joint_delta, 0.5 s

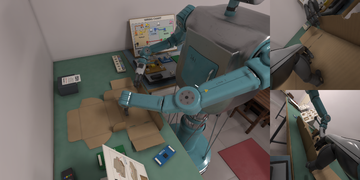R joints -30 36 11 121 83 -45 -59, 318 -262 48, 24 26 -93, 64 68 36, 56, tips 15 12 124, 21 82 126, 4 82 125. L joints 62 -10 -81 38 91 -50 -62, 465 -129 0, 1 0 -100, 9 100 0, 31, tips 15 -15 107, 16 -78 108, 6 -44 74. Torso joints 330. Base. Camera 662 467 728, -29 -68 -67, -92 39 1

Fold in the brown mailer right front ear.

R623529437415521460484499t500499500i500500500m500500500 L486496505478508502473502t502501501i500500501m500500500 B500500500
